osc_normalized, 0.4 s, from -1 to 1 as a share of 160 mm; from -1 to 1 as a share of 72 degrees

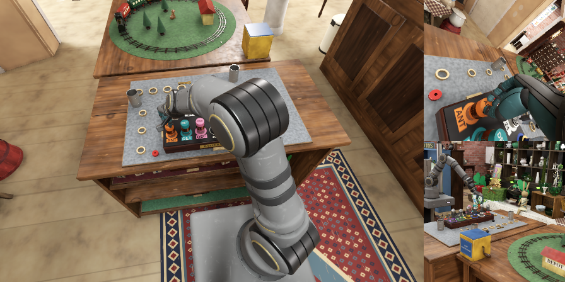R 502 234 135, 2 0 -100, 87 50 2, 9, tips 13 28 105, 18 50 105, 3 50 105. Base. Head -9 56. Camera 7 147 726, 55 -8 -83, -15 -99 0

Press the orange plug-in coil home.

[-0.001, -0.008, -0.042, 0.000, 0.000, 0.000, 0.77, 0.000, 0.000, 0.000, 0.000, 0.000, 0.000, 0.000, 0.009, 0.001, 0.000, 0.000, 0.000, 0.000, 0.000]
